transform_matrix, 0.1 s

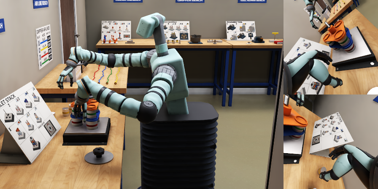R 619 -47 212, 0 1 -100, 67 75 0, 52, tips 13 7 104, 18 72 105, 3 72 105. L 479 334 162, 0 0 -100, -55 84 0, 58, tips 12 -4 105, 18 -74 105, 3 -74 105. Base. Camera 225 1801 707, -2 -96 -28, -100 2 0
right matrix: -0.747 0.665 -0.002 0.619 0.665 0.747 0.006 -0.047 0.005 0.003 -1.000 0.212; gripper: 0.052; thumb: 0.013 0.007 0.104; index: 0.018 0.072 0.105; middle: 0.003 0.072 0.105
left matrix: -0.837 -0.546 -0.001 0.479 -0.546 0.837 0.000 0.334 0.001 0.001 -1.000 0.162; gripper: 0.058; thumb: 0.012 -0.004 0.105; index: 0.018 -0.074 0.105; middle: 0.003 -0.074 0.105
base: 0.000 0.000 0.000

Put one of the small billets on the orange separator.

right matrix: -0.671 0.742 -0.002 0.637 0.742 0.671 0.006 -0.082 0.006 0.002 -1.000 0.180; gripper: 0.053; index: 0.018 0.071 0.105
left matrix: -0.837 -0.546 -0.002 0.479 -0.546 0.837 0.001 0.334 0.001 0.002 -1.000 0.161; index: 0.018 -0.075 0.105; middle: 0.003 -0.075 0.105
